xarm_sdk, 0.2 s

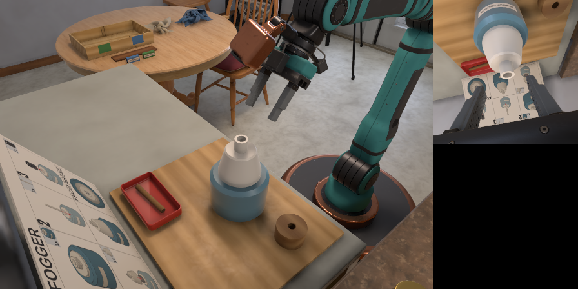R 575 -202 267, 54 -22 -81, 37 93 0, 60. Camera 1109 20 635, -65 -41 -63, -53 85 -1
arm.set_servo_cartesian([575.2, -201.7, 267.2, -179.9, 35.8, 158.5])
arm.set_gripper_position(464)

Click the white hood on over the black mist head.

arm.set_servo_cartesian([548.2, -190.7, 302.1, -180.0, 35.4, 158.4])
